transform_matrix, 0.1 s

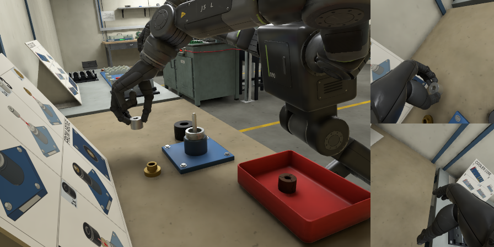R 470 -133 213, 0 0 -100, 100 0 0, 96, tips 15 -12 123, 21 106 124, 4 106 125, -13 107 122, -28 104 102. L 567 194 93, 0 0 -100, -98 20 0, 21, tips 15 -28 124, 24 -64 125, 6 -64 125, -9 -40 58, -21 -40 53. Camera 545 820 295, -14 -93 -34, -98 17 -7
right matrix: 0.001 1.000 -0.002 0.470 1.000 -0.001 -0.001 -0.133 -0.001 -0.002 -1.000 0.213; gripper: 0.096; thumb: 0.015 -0.012 0.123; index: 0.021 0.106 0.124; middle: 0.004 0.106 0.125; ring: -0.013 0.107 0.122; little: -0.028 0.104 0.102
left matrix: -0.199 -0.980 0.000 0.567 -0.980 0.199 -0.002 0.194 0.002 0.000 -1.000 0.093; gripper: 0.021; thumb: 0.015 -0.028 0.124; index: 0.024 -0.064 0.125; middle: 0.006 -0.064 0.125; ring: -0.009 -0.040 0.058; little: -0.021 -0.040 0.053

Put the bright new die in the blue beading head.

right matrix: 0.001 1.000 -0.001 0.470 1.000 -0.001 -0.001 -0.132 -0.001 -0.001 -1.000 0.213
left matrix: -0.165 -0.986 -0.001 0.541 -0.986 0.165 -0.002 0.206 0.002 0.001 -1.000 0.136; gripper: 0.006; thumb: 0.016 -0.046 0.118; index: 0.022 -0.054 0.122; middle: 0.006 -0.055 0.121; ring: -0.010 -0.041 0.057; little: -0.021 -0.041 0.052
